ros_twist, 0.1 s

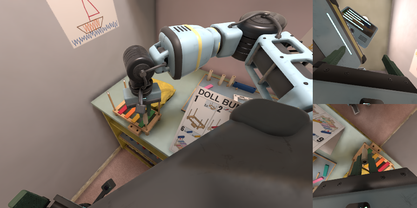R 422 -139 167, -1 0 -100, 24 97 0, 18. L 225 92 306, 0 -20 98, 77 63 13, 110. Base. Head -30 50. Camera 161 -39 549, 56 -32 -77, -50 -87 0

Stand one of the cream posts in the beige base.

right_twist: {linear: {x: 0.000, y: 0.000, z: -0.149}, angular: {x: 0.00, y: 0.00, z: 0.00}}
right_gripper: {position: 0.000}
left_twist: {linear: {x: 0.000, y: 0.000, z: 0.000}, angular: {x: 0.00, y: 0.00, z: 0.00}}
left_gripper: {position: 0.110}
cmd_vel: {linear: {x: 0.000, y: 0.000}, angular: {z: 0.00}}
head: {pan: 0.00, tilt: 0.00}
